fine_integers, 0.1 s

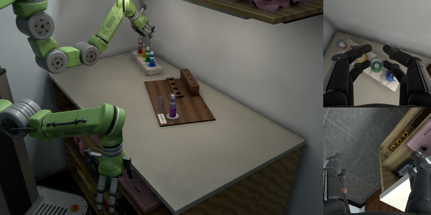R 581 -235 841, 0 0 -100, 0 100 0, 126, tips 18 -74 147, 18 74 147, -18 74 147, -18 -74 147. L 361 758 1000, 27 62 -74, 92 -40 0, 20, tips 18 18 147, 18 -18 146, -18 -21 147, -18 20 147. Base. Camera 920 -890 1556, -25 83 -51, 96 28 -1
58066,-23488,84061,-1,-31400,19,12610,1842,-7383,14668,1842,7364,14674,-1842,7364,14674,-1842,-7364,14674,36059,75802,100008,-21794,-14285,-8474,2029,1842,1804,14677,1842,-1825,14649,-1842,-2054,14706,-1842,1961,14678,0,0,0

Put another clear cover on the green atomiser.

58056,-23515,84056,-3,-31402,3,12610,1842,-7381,14669,1842,7362,14674,-1842,7362,14674,-1842,-7362,14675,36084,75969,99188,-21770,-14276,-8500,2035,1842,1824,14683,1842,-1856,14659,-1842,-754,14306,-1842,774,14299,4,9,2
